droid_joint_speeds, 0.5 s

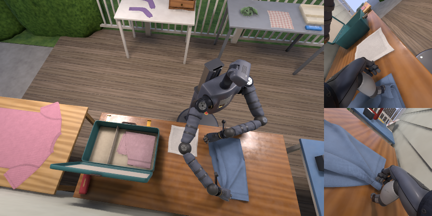R joints 62 51 -59 62 102 -59 -49, 654 -357 29, 6 8 -99, 69 72 10, 41, tips 15 19 124, 21 75 125, 4 75 125, -12 75 122, -28 77 109. L joints 68 -2 -87 101 80 -64 -21, 274 -194 28, 2 2 -100, 49 87 2, 40, tips 15 -19 124, 21 -74 125, 4 -74 126, -13 -75 121, -28 -77 109. Torso joints 574. Base. Camera 441 -757 1392, -41 23 -88, 49 87 0

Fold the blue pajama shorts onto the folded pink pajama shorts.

[0.14, 0.18, -0.13, 0.21, -0.08, -0.12, 0.22, 0.58, 0.000, 0.000, 0.000, 0.000, 0.000, 0.000, -0.001, -0.002, 0.002, 0.000, 0.000, 0.000, 0.000, 0.000, 0.000, 0.12, -0.16, 0.02, -0.06, 0.05, 0.04, 0.17, 0.58, 0.000, 0.000, 0.000, 0.000, 0.000, 0.000, 0.000, 0.000, 0.000, 0.000, 0.000, 0.000, 0.000, 0.000, 0.000, -0.001, 0.000, 0.000, 0.000]
